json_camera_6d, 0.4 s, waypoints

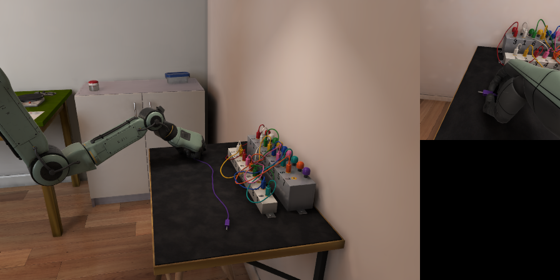R -71 56 1268, 2 61 79, 100 1 -3, 0, tips 22 42 128, 25 67 131, 8 53 83, -14 49 75. Base. Camera 529, 0 -93 -38
{"arm": {"position": [-0.071, 0.056, 1.268], "rotation": [0.031, -0.791, 0.611, 0.999, 0.013, -0.033], "gripper": 0.000, "thumb": [0.022, 0.042, 0.128], "index": [0.025, 0.067, 0.131], "middle": [0.008, 0.053, 0.083], "ring": [-0.014, 0.049, 0.075]}, "base": [0.000, 0.000, 0.000]}

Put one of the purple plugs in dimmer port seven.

{"arm": {"position": [-0.071, 0.046, 1.264], "rotation": [0.029, -0.781, 0.624, 0.999, 0.009, -0.035], "gripper": 0.000, "thumb": [0.025, 0.064, 0.116], "index": [0.029, 0.046, 0.117], "middle": [0.008, 0.053, 0.077], "ring": [-0.014, 0.050, 0.070]}, "base": [0.000, 0.000, 0.000]}
